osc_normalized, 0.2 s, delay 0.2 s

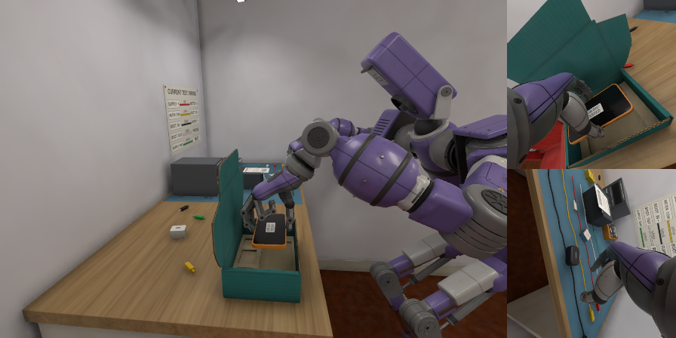R 444 -547 72, 17 -47 -87, 91 41 -5, 31, tips 15 15 124, 15 79 125, 6 44 74, -10 40 66. L 656 247 104, 0 2 -100, -99 15 0, 66, tips 15 -6 125, 23 -87 125, 6 -87 125, -10 -43 56. Base. Camera 711 773 375, -4 -97 -25, -100 4 -2

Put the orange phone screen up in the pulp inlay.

[0.000, 0.000, 0.000, 0.000, 0.000, 0.000, 0.34, 0.000, 0.000, 0.000, 0.000, 0.000, 0.000, 0.000, 0.000, 0.000, 0.000, 0.000, 0.000, -0.002, 0.001, -0.034, 0.008, -0.005, -0.006, -0.06, 0.000, 0.000, 0.000, 0.000, 0.000, 0.000, 0.000, 0.000, 0.000, 0.000, 0.000, 0.000, 0.000, 0.000, 0.000]
